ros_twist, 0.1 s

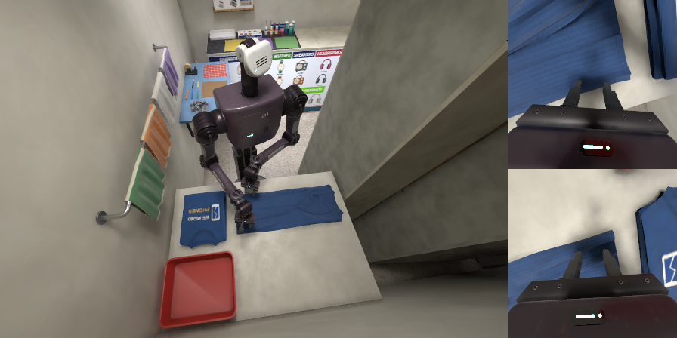R 414 -202 104, 14 -8 -99, -49 -87 0, 40. L 230 -98 102, 13 -11 -98, -66 -75 0, 41. Base. Camera 702 -254 1212, -48 19 -85, 40 92 -2

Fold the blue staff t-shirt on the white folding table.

right_twist: {linear: {x: 0.000, y: 0.000, z: 0.000}, angular: {x: 0.00, y: 0.00, z: 0.00}}
right_gripper: {position: 0.040}
left_twist: {linear: {x: 0.000, y: 0.000, z: 0.000}, angular: {x: 0.00, y: 0.00, z: 0.00}}
left_gripper: {position: 0.041}
cmd_vel: {linear: {x: -0.126, y: -0.229}, angular: {z: 0.44}}
